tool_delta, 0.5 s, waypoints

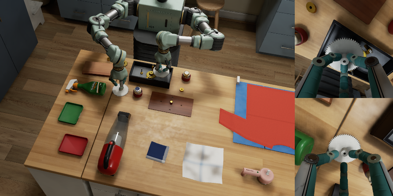R -113 1389 1117, 0 100 0, 98 0 -21, 27, tips 0 -22 146, 18 10 146, -19 11 145. L 131 1341 1207, 0 100 -1, -66 0 -75, 13, tips 0 15 146, 12 -7 147, -13 -7 146. Base. Camera 1439, 3 80 59, 100 -3 0

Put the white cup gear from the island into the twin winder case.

R500500501500500500503t500499501i502501501m499501501 L500499512500501499487t501483491i483513489m514511491 B500499500
